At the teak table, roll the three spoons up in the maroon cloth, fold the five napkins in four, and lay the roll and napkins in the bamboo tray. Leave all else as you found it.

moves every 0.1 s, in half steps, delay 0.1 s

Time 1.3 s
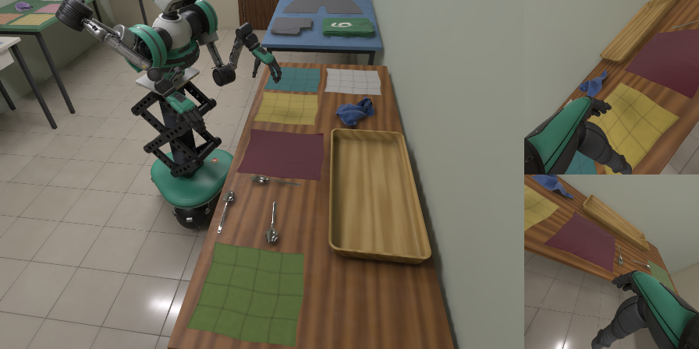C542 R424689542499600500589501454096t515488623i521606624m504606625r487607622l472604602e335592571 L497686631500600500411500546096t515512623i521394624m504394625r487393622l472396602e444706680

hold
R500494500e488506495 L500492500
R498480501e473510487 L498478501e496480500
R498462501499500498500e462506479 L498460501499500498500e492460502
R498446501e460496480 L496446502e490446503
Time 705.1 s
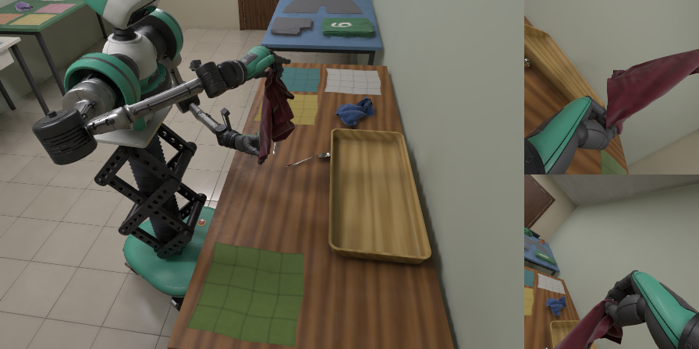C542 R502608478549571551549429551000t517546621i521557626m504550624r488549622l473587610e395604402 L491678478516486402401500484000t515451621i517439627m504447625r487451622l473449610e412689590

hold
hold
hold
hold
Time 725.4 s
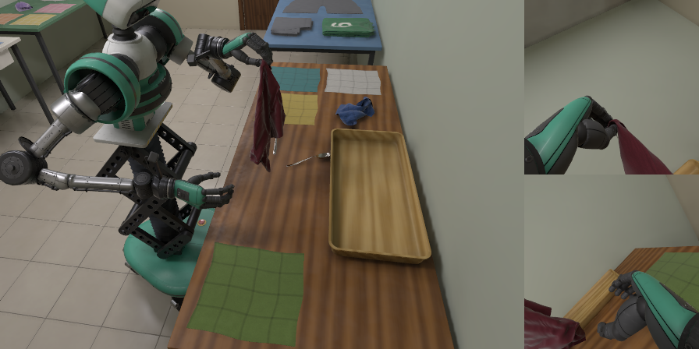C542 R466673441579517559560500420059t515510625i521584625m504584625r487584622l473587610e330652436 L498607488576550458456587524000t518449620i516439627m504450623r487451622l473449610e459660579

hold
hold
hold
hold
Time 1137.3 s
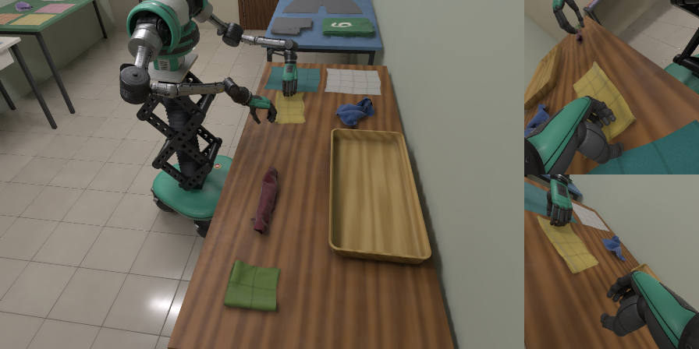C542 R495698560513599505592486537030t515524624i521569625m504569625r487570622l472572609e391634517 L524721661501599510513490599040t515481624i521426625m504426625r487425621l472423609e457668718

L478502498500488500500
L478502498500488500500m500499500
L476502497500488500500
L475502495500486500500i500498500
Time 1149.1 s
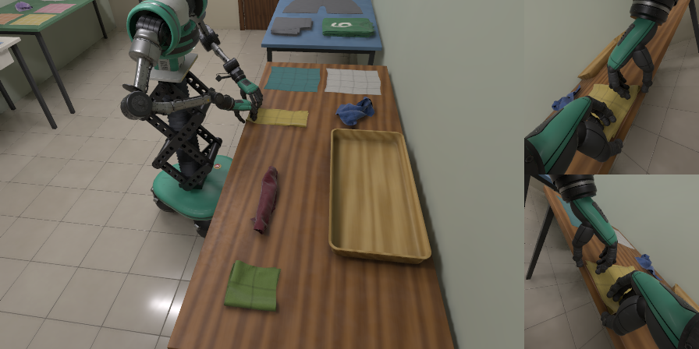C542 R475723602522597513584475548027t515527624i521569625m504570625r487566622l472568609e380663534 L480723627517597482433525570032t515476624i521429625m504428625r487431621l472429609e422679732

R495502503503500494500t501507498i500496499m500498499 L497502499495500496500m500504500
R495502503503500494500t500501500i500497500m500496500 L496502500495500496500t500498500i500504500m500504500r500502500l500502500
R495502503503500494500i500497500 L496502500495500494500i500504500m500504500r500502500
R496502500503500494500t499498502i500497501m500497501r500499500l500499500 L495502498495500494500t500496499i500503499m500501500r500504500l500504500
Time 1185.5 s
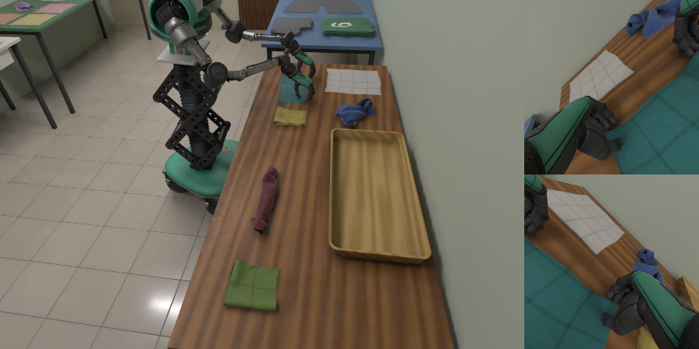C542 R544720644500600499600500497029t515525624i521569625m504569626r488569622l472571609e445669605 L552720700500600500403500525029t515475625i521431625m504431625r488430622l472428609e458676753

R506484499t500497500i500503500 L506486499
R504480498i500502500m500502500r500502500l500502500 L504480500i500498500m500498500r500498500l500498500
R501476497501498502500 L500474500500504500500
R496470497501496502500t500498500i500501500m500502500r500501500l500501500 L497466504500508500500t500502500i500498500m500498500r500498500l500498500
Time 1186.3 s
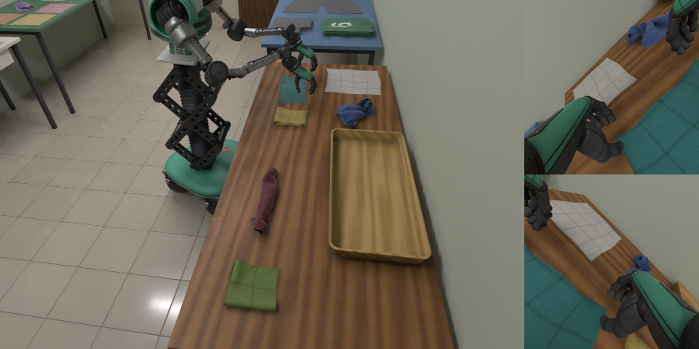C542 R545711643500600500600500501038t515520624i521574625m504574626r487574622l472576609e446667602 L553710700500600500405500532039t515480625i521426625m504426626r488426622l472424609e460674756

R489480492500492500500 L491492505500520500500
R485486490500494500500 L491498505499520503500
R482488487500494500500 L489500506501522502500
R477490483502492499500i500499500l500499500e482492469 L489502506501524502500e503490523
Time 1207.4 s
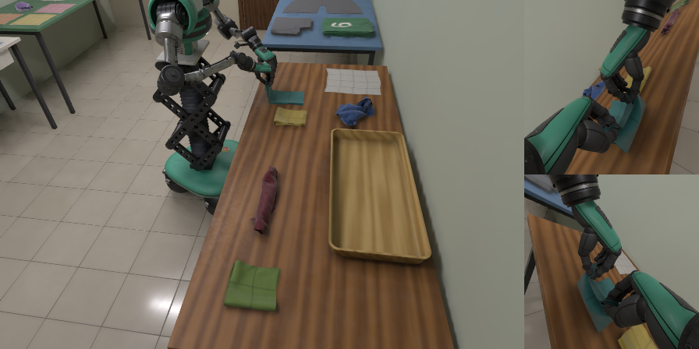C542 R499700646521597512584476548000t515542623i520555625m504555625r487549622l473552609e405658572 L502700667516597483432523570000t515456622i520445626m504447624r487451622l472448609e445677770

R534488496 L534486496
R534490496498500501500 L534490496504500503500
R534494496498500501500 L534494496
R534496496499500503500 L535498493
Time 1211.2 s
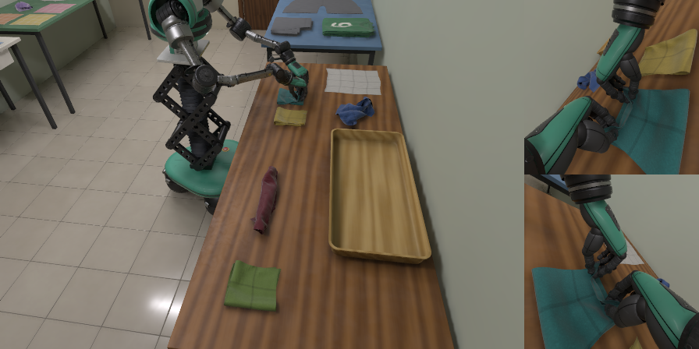C542 R537719641512599506586486550000t515542623i520555625m504555625r487549622l473552609e435667590 L540719662509599489431514571000t515456622i520445626m504447624r487451622l472448609e465672749

R506500499499500503500t500492502i501504500m500505501r500508500l500507500 L507500501t500509502i500496499m500494501r500492500l500492500
R506500499i501503500m500504501r500508500l500508500 L507498501501500502500i500497499m500495501r500492500
R506500499497500504500t499488502i500508500m500507501r500508500l500506500 L508498498t500513502i500492500m500493501r500491500l501493500
R508496498t500496501i500503500m500502500r500504500l500504500 L508498498504500503500t500506501i500496501m500497501r500495500
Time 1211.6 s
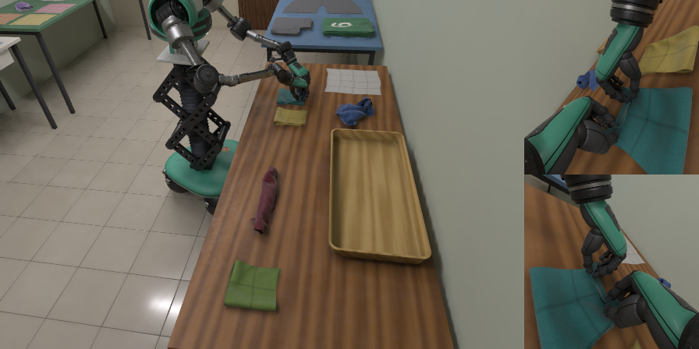C542 R538720641511599506586487550006t515537624i521558625m504558625r488557622l473558609e437666591 L541720662509599491431513572005t515462624i521443625m504442625r487443622l472441609e466671748

R510496497t500494500i500506500m500506500r500507500l500507500 L506500499t500507500i500494500m500494500r500493500l500492500
R509498495498500501500t500499499i500501500m500501499r500502500l500503500 L509500500t500502500i500498500m500498500r500498500l500496500
R509498495t500496500i500504500m500504500r500505500l500506500 L510498502t500503500i500496500m500496500r500496500l500495500
R511498494t500499500i500501500m500501500r500501500l500502500 L513496502i500498500
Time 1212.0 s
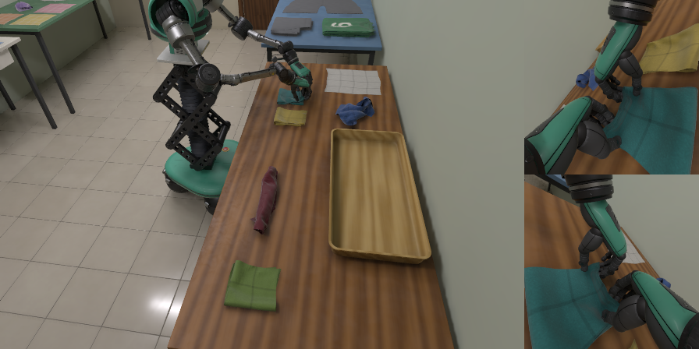C542 R540719640510599505586489550018t515530625i521563625m504564625r487564622l473565609e439666592 L543720662507599492431511572020t515471624i521436625m504436625r487436622l472434609e467670746

R513496495t500497500i500503500m500503500r500503500l500504500 L513496504t500502500i500497500m500497500r500497500l500497500
R514494493l500502500 L515496503t500502500m500498500
R513492491t500497500i500503500m500503500r500502500l500502500 L515494503t500502500i500498500m500498500r500498500
R511492490r500502500l500502500 L513492504t500502500m500498500l500498500
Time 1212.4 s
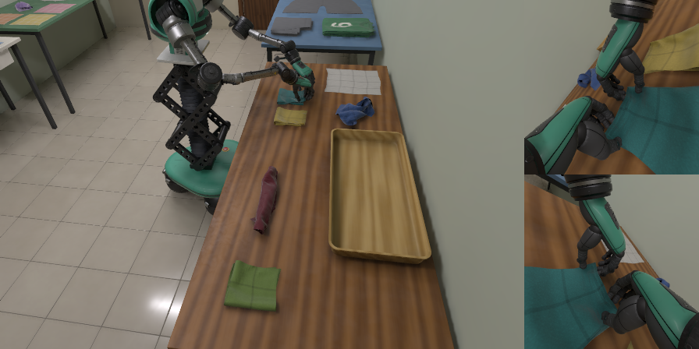C542 R542719639509599505586489550023t515528624i521566625m504566625r487567622l473569609e441665593 L546719662507599492431511572024t515472624i521433625m504433625r487433622l472431609e468669745

R509490491t500498500m500502500 L512492505i500499500
R505490493t500498500i500502500m500502500r500502500l500502500 L508490507t500502500i500498500m500498500r500498500l500498500
R502484490500502500500 L503484510500498500500m500499500
R497478490t500498500i500502500m500502500r500502500l500502500 L499476512500496500500t500502500i500498500m500498500r500498500l500498500
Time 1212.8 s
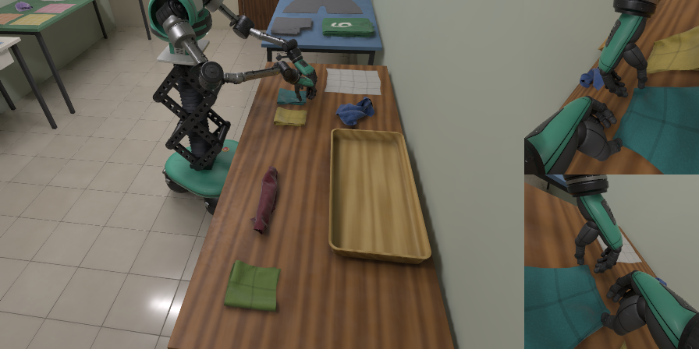C542 R544717637510599505586489550027t515526624i521568625m504568625r487569622l473571609e442664593 L548718663507599492431511572028t515474624i521432625m504431625r487431622l472429609e470667745

R494470488501504497500 L498470514499494498500m500499500l500499500
R491464487503506496500t500498500i500502500m500502500r500502500l500502500 L497464515496494497500t500502500i500499500m500498500r500499500l500498500
R491464487503508496500i500501500m500501500 L495462516496494497500i500499500m500499500r500499500
R491464487501508497500t500498500i500502500m500501500r500502500l500502500 L494462514499494498500t500502500i500498500m500498500r500498500l500498500
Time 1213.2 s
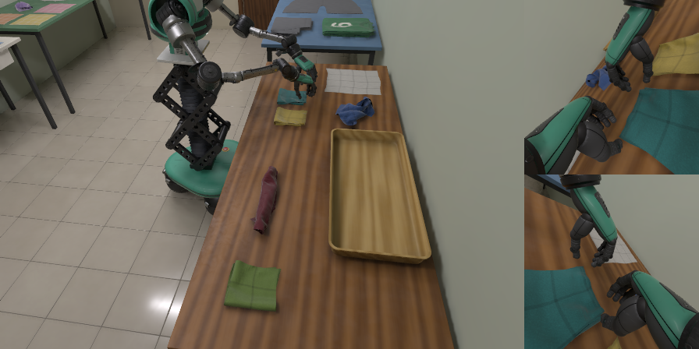C542 R543712635511599505587488548031t515524624i521570625m504570625r487571622l473573609e440663590 L548712666509599491429512569031t515476624i521430625m504430625r487429622l472427609e469668749

R494472492i500501500m500501500r500501500 L497468511499494498500m500499500
R496480493502504499500 L499478507
R498490496 L499490503
R499496498 L498496501
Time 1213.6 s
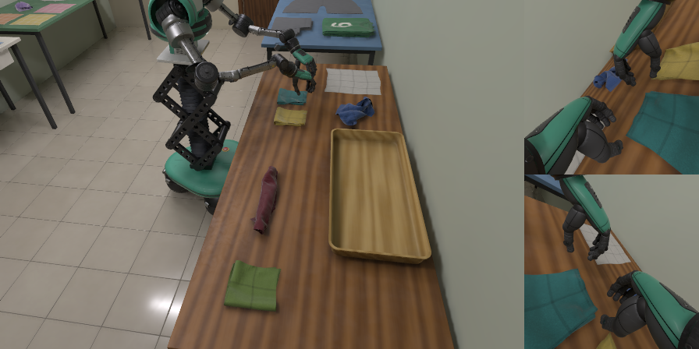C542 R542706633513599505589486544034t515522624i521572625m504572625r487572622l473575609e438662587 L547706668511599491427514566035t515478624i521428625m504428625r487428622l472426609e468668752

hold
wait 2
R501500502i500499500m500499500r500499500l500499500 L503500501500498500500i500501500m500501500r500501500l500501500
R504500503498504501500t501501500 L505500504501496502500i499500500
R508500503499506503500 L510498511501494502500t501495500i500502500
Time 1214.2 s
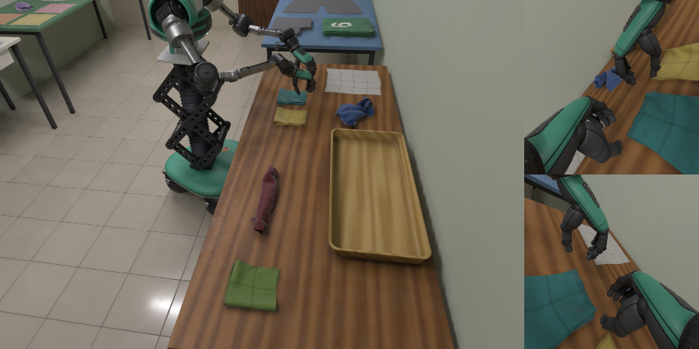C542 R542705633513599506589486543034t515522624i521572625m504572625r487572622l473575609e438662587 L547706668510599491426514566035t515478624i521428625m504428625r487428622l472426609e468668752

R513498502499510503500r500499500l500498500 L514498518501490502500t500498500m500501500r500502500l500501500e507494505
R516498505499512503500t500505500i500498500m500499500 L519500524502488504500t501496500i500502500m500502500l500501500
R519498506499514503500t500502500m500498500r500499500 L523500526502486504500t500501500l500502500
R522498507500516504500t500504499i500497499r500499500 L526498529502484504500i500501500
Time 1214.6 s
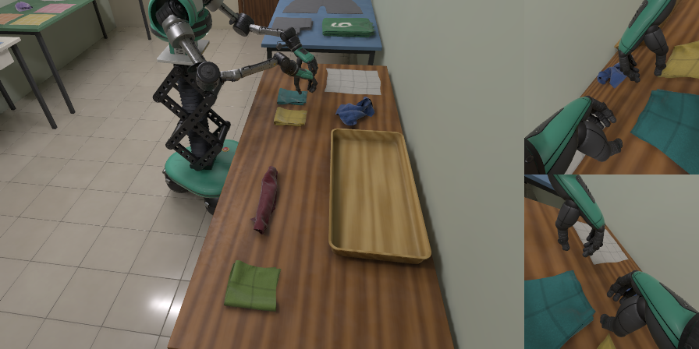C542 R544705633511599505592488538032t515524624i521571625m504571625r487571622l472573609e440663589 L550705671509599492422512562030t515475624i521430625m504430625r487430622l472427609e469667753

R523498506498518505500t500499500i500499500r500498500l500499500 L527498531502482504500t500501500i501500500r500501500
R526498507498520505500m500499500 L529500534503480505500i500501500
R526498507498520505500t500499501i500500501m500499500l500498500 L530500536503478505500t500499500i500501500m500501500r500501500l500501500
R527500508498520505500t500503500i500499500m500499500 L532498535503478505500t500496500i500502500r500501500
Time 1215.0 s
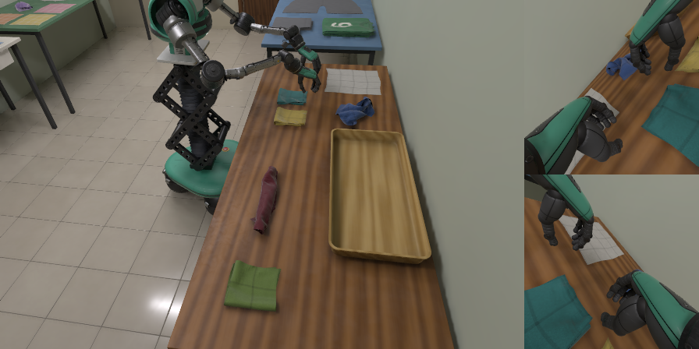C542 R549705634508600503596491526028t515526624i521569625m504569625r487569622l472572610e444663594 L555705678507600494415509552030t515476624i521431625m504431625r487431622l472428609e470666752

R527500508498520505500t500501500m500499500r500499500 L531498533503480505500t500498500m500502500r500501500l500502500
R526498507498520505500m500499500 L531500533505480504500t500495499i500503499r500501500
R525498505498520505500t499500500r500499500l500499500 L528500533505482504500t499500500i500501500r500501500
R523498506497518504500i500499500m500499500r500499500 L527498531503482505500t500497500i500501500r500501500
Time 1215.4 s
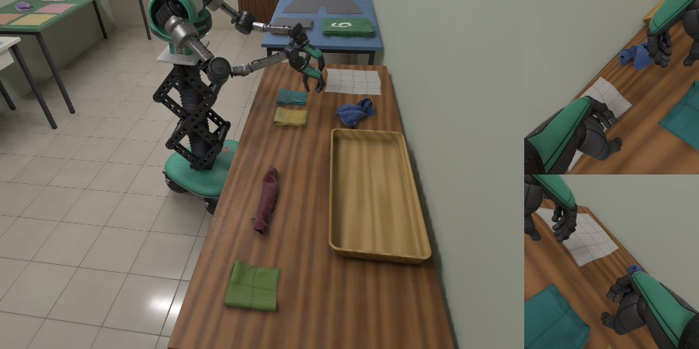C542 R554705636504600501599496513026t515527624i521567625m504568625r487568622l472570610e450662600 L561706685503600497408504539025t515473624i521433625m504433625r487432622l472430609e472664751

R522500507497516504500t500501500m500499500r500499500l500498500 L524498528502484504500t500501501m500501500r500502500l500501500
R518498504497514504500t501504499i500498500r500499500 L521498523501486502500t500498500r500501500
R515498503499512503500t500501500m500498500r500499500 L516500518503488501500t500501500i500501500m500501500r500501500l500502500
R510498502499508503500t500504500i500498500m500499500r500499500 L512500514503492501500m500501500r500501500
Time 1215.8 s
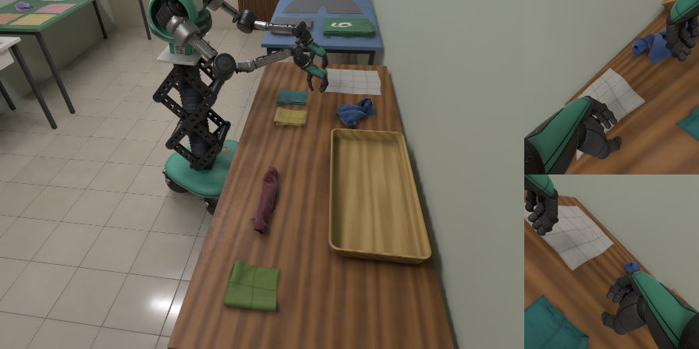C542 R559705637501600500600499501024t515528624i521566625m504567625r487567622l472569610e455660606 L566705691501600499404501528023t515471624i521434625m504434625r487433622l472431609e474662750

R505500502t501508498i500496499m500498499 L506500508501496502500
R503498501500502500500t500499500i500500501m500499500 L503498505501498502500
Ri500501500m500500501 L501498502
Rm500501500
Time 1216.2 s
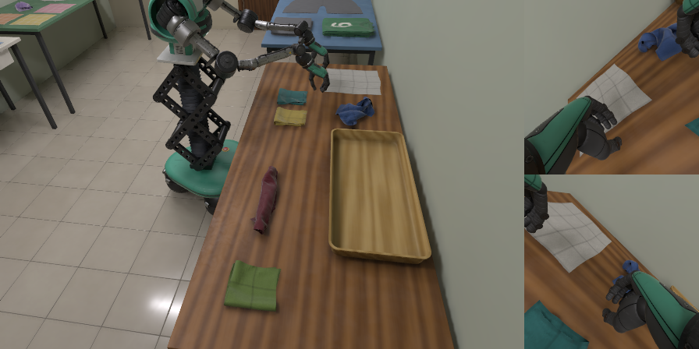C542 R560705637500600500600500497015t516533623i521563625m504565625r487566622l472568610e457659608 L568706693500600500403500524023t515472624i521435625m504434625r487434622l472432609e475661749

hold
hold
B500504500
B502515500
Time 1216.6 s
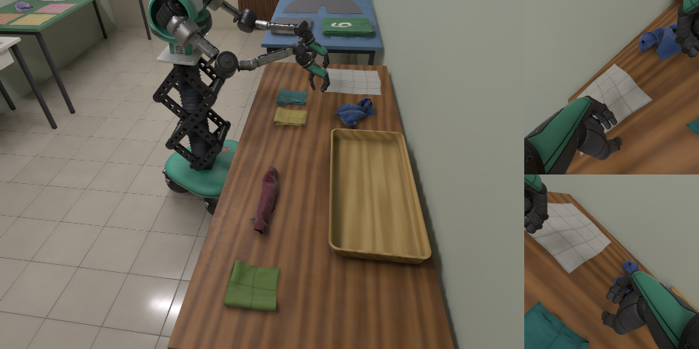C542 R560705637500600500600500497022t515528624i521565625m504566625r487566622l472568610e457659608 L568705693500600500403500524023t515472624i521435625m504435625r487434622l472432609e475661749

B504530500
R502500508 B506544500
B507553500
B508558500
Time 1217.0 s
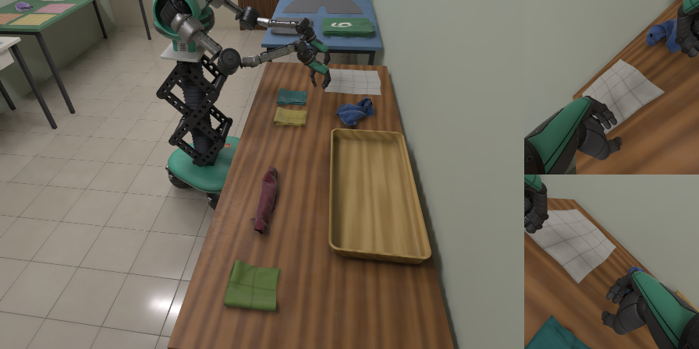C542 R564705649500600500600500497022t515528624i521565625m504566625r487566622l472568610e459660618 L572705705500600500403500524023t515472624i521435625m504435625r487434622l472432609e478661759

B508556500
B507549500
B505536500
B503520500
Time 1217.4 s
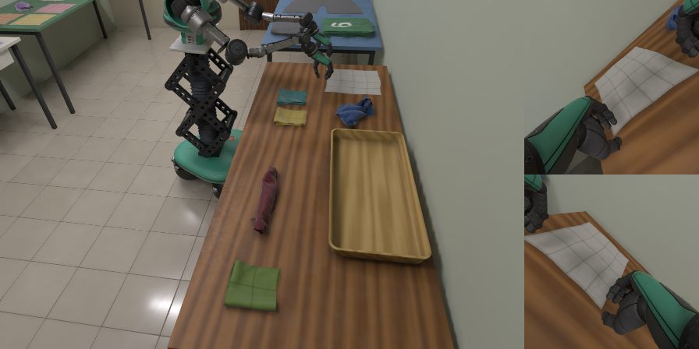C542 R570705671500600499600500497022t515528624i521565625m504566625r487566622l472568610e465660639 L578706727500600500403500524023t515472624i521435625m504435625r487434622l472432609e484661780

hold
hold
hold
hold
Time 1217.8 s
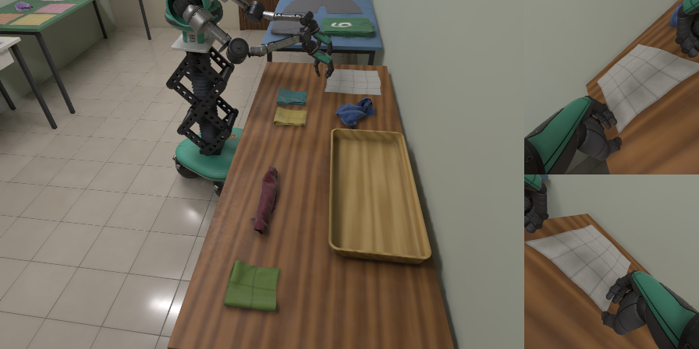C542 R570705672500600500600500497022t515528624i521565625m504566625r487566622l472568610e467659644 L578705729500600500403500524023t515472624i521435625m504435625r487434622l472432609e486661785

hold
hold
hold
hold
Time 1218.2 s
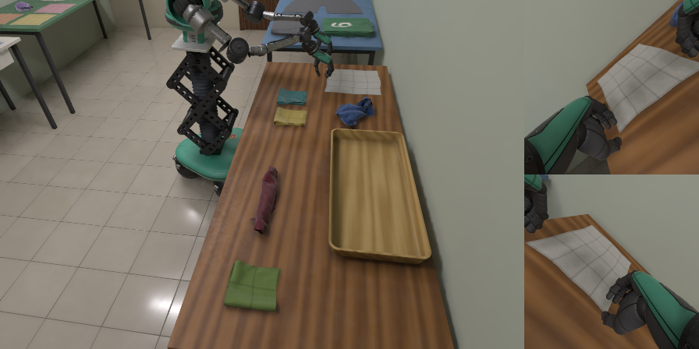C542 R571705674500600500600500497022t515528624i521565625m504566625r487566622l472568610e467660644 L579705730500600500403500524023t515472624i521435625m504435625r487434622l472432609e486661785

hold
hold
R503504501 L503504501
R505508497 L508508498
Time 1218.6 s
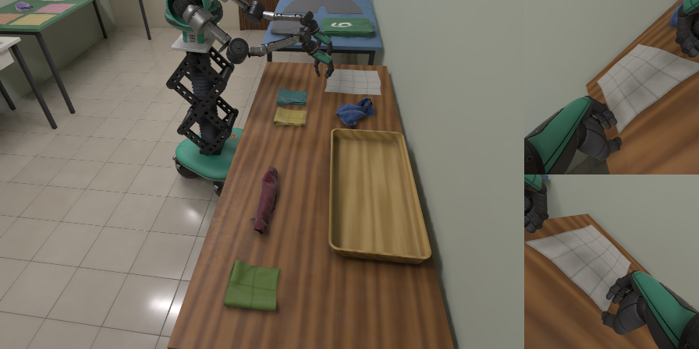C542 R571705673500600500600500497022t515528624i521565625m504566625r487566622l472568610e467660644 L578705729500600500403500524023t515472624i521435625m504435625r487434622l472432609e486661785

R509514495 L512516494
R511520492 L516522492
R514528493501500502500 L520528492501500502500
R516532492 L522528491
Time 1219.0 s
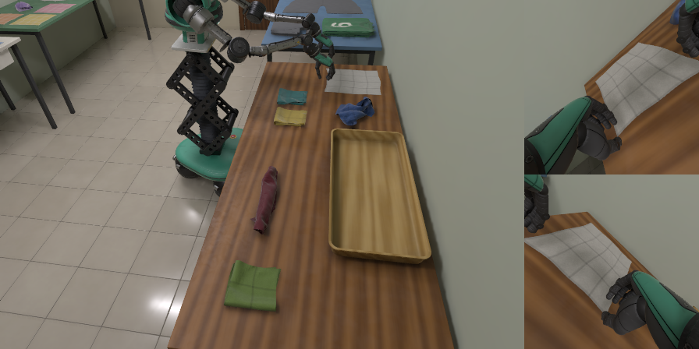C542 R572709672500600500600500497022t515528624i521565625m504566625r487566622l472568610e468659645 L581709728499600500403499524023t515472624i521435625m504435625r487434622l472432609e487660782

R516532492 L522530491
R515530490 L519530493
R511526492500500500500 L515526494500500500500
R507522496 L510522497
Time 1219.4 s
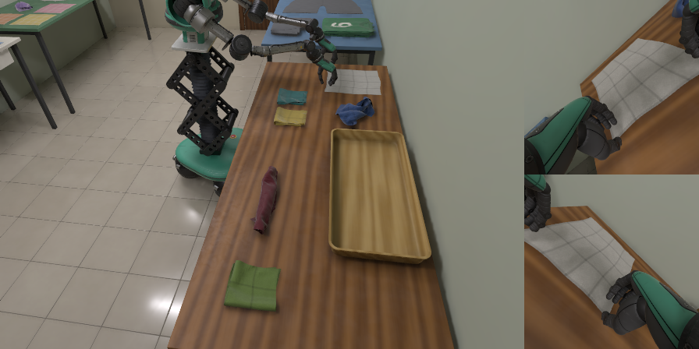C542 R576715670499600500600501497022t515528624i521565625m504566625r487566622l472568610e470658649 L586715726498600500403498525023t515472624i521435625m504435625r487434622l472432609e489657775

R504518498 L506518499
R500516500 L502516499
R500514500 L500514500
R500514500 L498514501
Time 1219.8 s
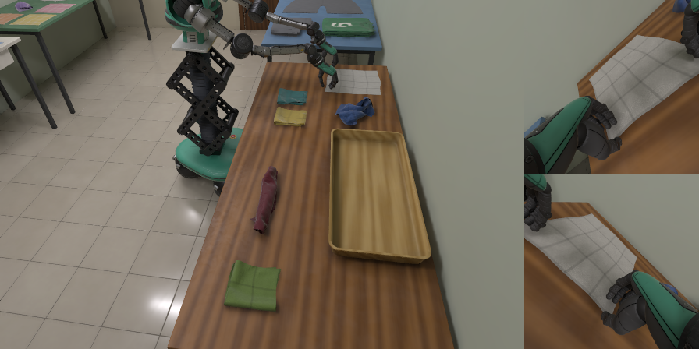C542 R576719670499600500600502497022t515528624i521565625m504566625r487566622l472568610e471657651 L587719726498600500403498524023t515472624i521435625m504435625r487434622l472432609e490655771

R500512500 L497512499
R498510501 L500510500
R500506500 L500508500
R500504500 L500504500
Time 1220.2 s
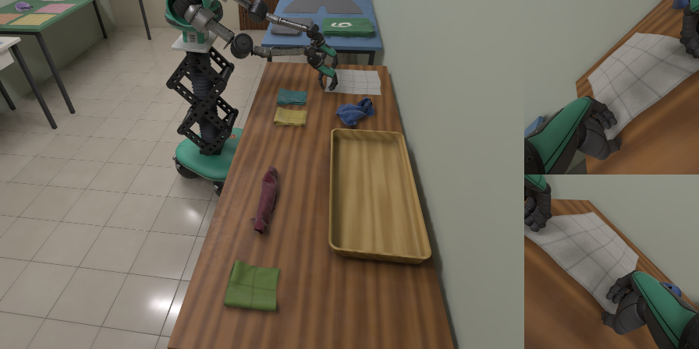C542 R576722670499600500600501497022t515528624i521565625m504566625r487566622l472568610e471657652 L587721726498600500403498525022t515472624i521435625m504435625r487434622l472432609e490655770

R500502500
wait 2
Li500499501
L498504501
R498502501 L496504502
R496502502 L495504503
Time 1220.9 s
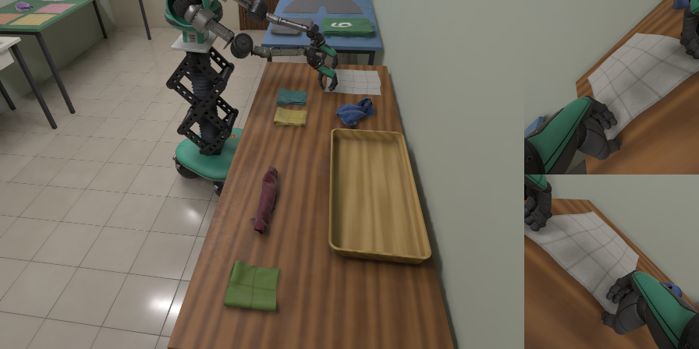C542 R576722670499600500600501497022t515528624i521565625m504566625r487566622l472568610e472657653 L587721726499600500403499524022t515472624i521435625m504435625r487434622l472432609e490655770

R490502503i500500501m500500501 L491504505
R485502506 L486504507
R480502508 L477504512
R475504513 L473504517
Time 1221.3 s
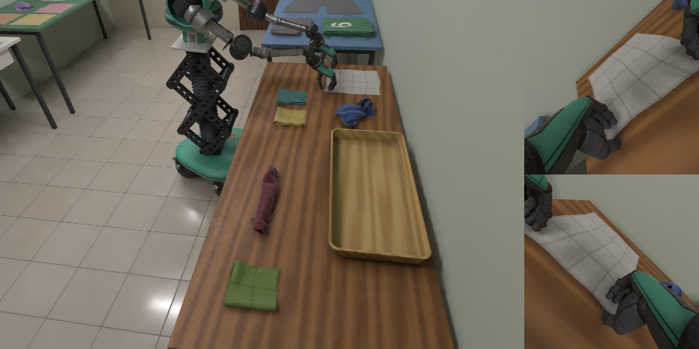C542 R575722670499600500600501497023t515528624i521566626m504566626r487566622l472568610e470659651 L585721726499600500403499525023t515472624i521434626m504435625r487434622l472432609e489657772

R473504514 L470504516
R473504514 L472504515
R477504512i500499499 L477504512i500501499
R483504507 L484504508
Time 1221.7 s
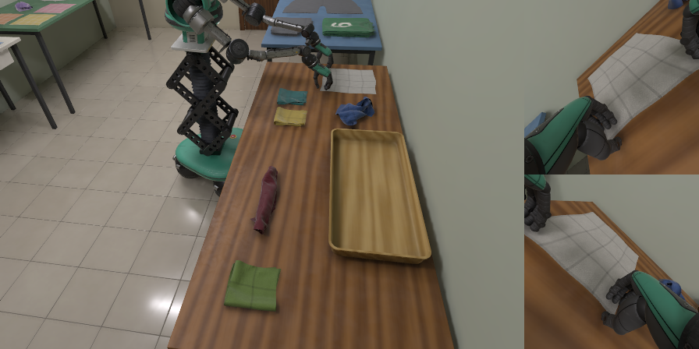C542 R570722673499600500600501497023t515528624i521566626m504566626r487566622l472568610e466663648 L580721729499600500403499525023t515472624i521434626m504435625r487434622l472432609e485662779

L491504505i500501499
R496502502
hold
hold
R500502500i500501500
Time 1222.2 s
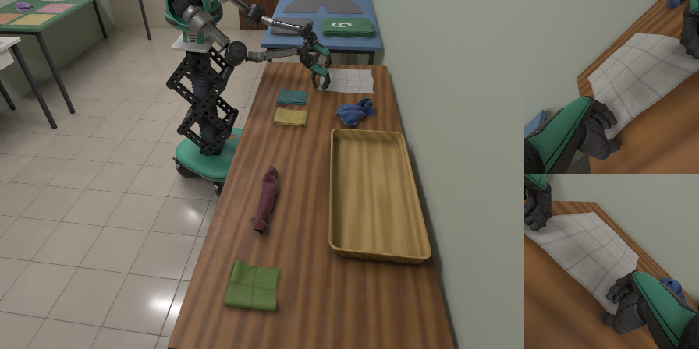C542 R568722674499600500600501497022t515528624i521565625m504566625r487566622l472568610e464664647 L578722730499600500403499525022t515472624i521435625m504435625r487434622l472432609e483664781

R498502501 L497502504
R495502503 L494502505i500501501
R487502509 L487502509
R479502516 L479502516
R472502519 L470504520
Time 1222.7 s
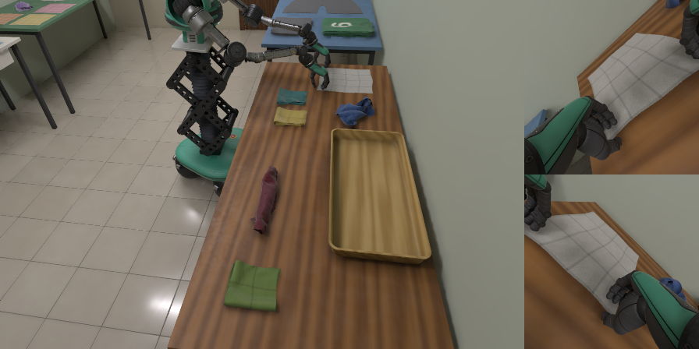C542 R566722675499600500600501497022t515528624i521566625m504566625r487566622l472568610e464665647 L576721731499600500403499525022t515472624i521435626m504435625r487434622l472432609e483665783

R466502522 L465504523
R460502523m500500499 L459504526i499500500
R457502525e476514485 L456504528e473514548
R455502526 L453502527
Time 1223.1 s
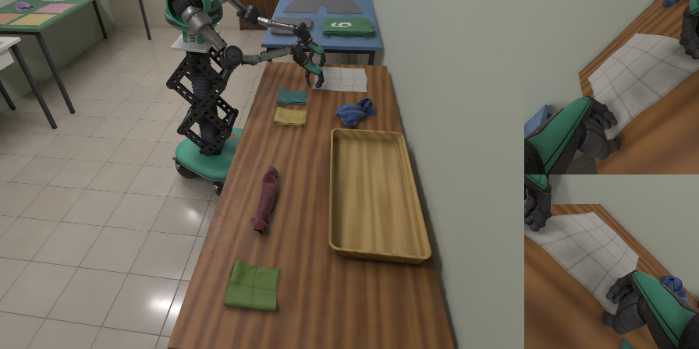C542 R559722679499600500600501497022t515528624i521566625m504565625r487566622l472568610e459668645 L569721735499600500403499525022t515472624i521435626m504435625r487434622l472432609e478668790

R455502526m500500501 L452502525
R455502521i500499501m500500501 L454504524
R455502517 L457502520i501500499
R457502513t500499500i500501500m500501500r500501500l500501500 L456502516t500501500i501498499m500499500r500499500l501499500
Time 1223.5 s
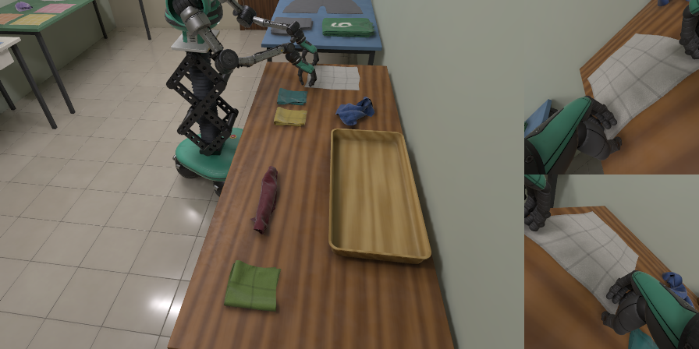C542 R550722684499600500600501497023t515528624i521566626m504566625r487566622l472568610e454671642 L560721740499600500403499525022t515472624i520435626m504435625r487434622l472432609e471671799

R459504512 L457502513
R460504510t500498500i500502500m500502500r500502500l500502500 L459502512t500502500i500497500m500497500r500497500l500497500
R457502509i500502500 L458502511r500498500
R457502509t500497500i500503500m500503500r500503500l500503500 L458502511t500503500i500497500m500496500r500497500l500497500
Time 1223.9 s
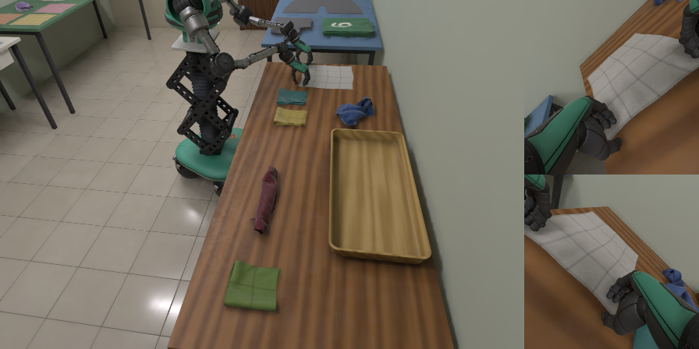C542 R542722686499600500600501497025t515527624i521568626m504567625r487568622l472570610e448673640 L552722743499600500403499524026t515473624i521432625m504433625r487432622l473430609e466672805

R457502509t500498500r500502500 L456502512
R457502509t500497500i500503500m500503500r500503500l500503500 L455502510t500503500i500497500m500496500r500498500l500498500
R456502507e476504485 L455500510
R456502507t500498500i500503500m500503500r500502500l500502500e478502484 L457500509t500502500i500497501m500496500r500498500l500497500
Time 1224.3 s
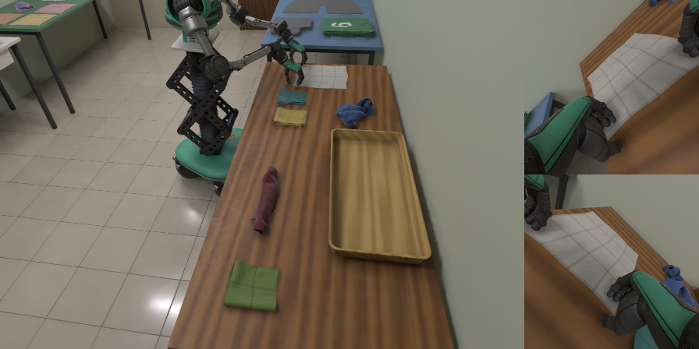C542 R534722688499600500600501497032t515524624i521571625m504570625r487571622l472573610e443675637 L543722745499600500403499524033t515476624i521429625m504429625r487430622l472428609e460673811

R457502509m500503500 L457502509m500498500r500498500l500498500
R457502509t500497500i500503500m500504500r500502500l500502500 L457502509t501503500i500497500r500497500l500497500
R456502507 L457502509i500499500
R458502506t500497500i500502500m500503500r500503500l500503500 L459502508t500503500i500498500r500497500l500498500e481492524
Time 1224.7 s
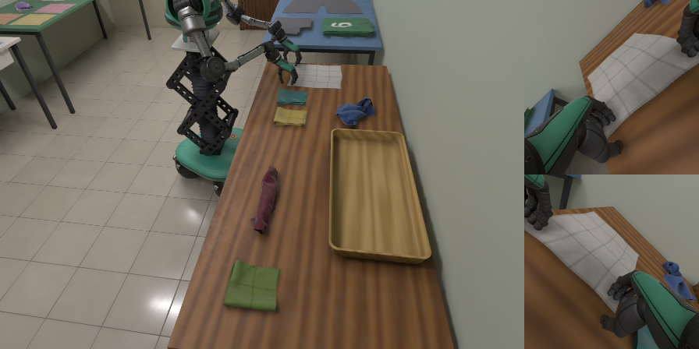C542 R525722690499600500600501497038t514522624i521575625m504574625r487573622l472574610e438676634 L535722746499600500403499524038t515478624i521425626m504426625r487427622l472425609e454672815

R461502507 L461502507t500502500i500499500
R462502504t501497501i500502500m500503500r500503500l500503500 L461502507t500503500i500498500m500498500r500497500l500497500
R462502504501502502500 L460502505t500502500
R458502506t500497500i500502500m501503500r500503500l500503500 L460502505t500503500i500498500m500497500r500498500l500497500
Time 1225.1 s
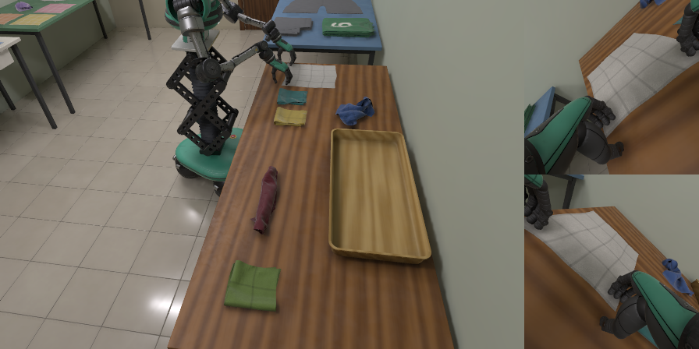C542 R517722691499600500600501497044t515518625i521577625m504577625r487576622l472578610e433677632 L527722748499600500403499524043t515481624i521422626m504425625r487424622l472423609e450671820

R458502506r500502500 L458502506i500499500
R455502505t500498500i500502500m501502500r500503500l500503500 L456502507t500503500i500499500m500497500r500497500l500497500
R455502505t500498500m500501500 L456502507r500498500
R458502506t500497500i500503499m500502500r500503500l500503500 L458502506t500503500i500499499m500497500r500497500l500497500
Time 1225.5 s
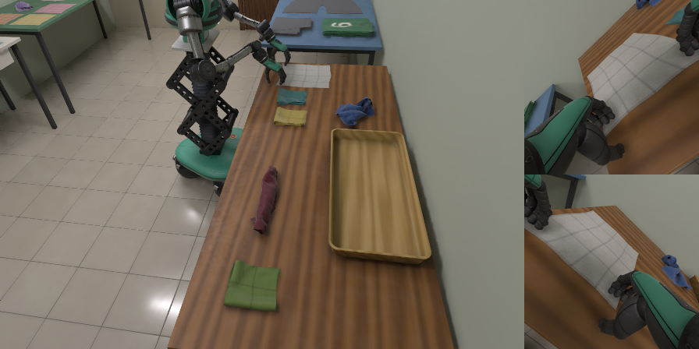C542 R509722692499600500600501496049t515516625i521580625m505580625r487579622l472581610e427677630 L518722749499600500403499524048t515484624i521420626m504422625r487422622l472420610e445669824

R460502505e482496487 L458502506
R462500504t500497500i500503500m499502500r500502500l501502500 L461502507t500503500i500498500m500497500r500497500l500498500
R463500503i500500501 L464500505
R468500503t500497500i500501501m499502500r500503500l500502500 L469500505t500503500m500497500r500497500l500497500
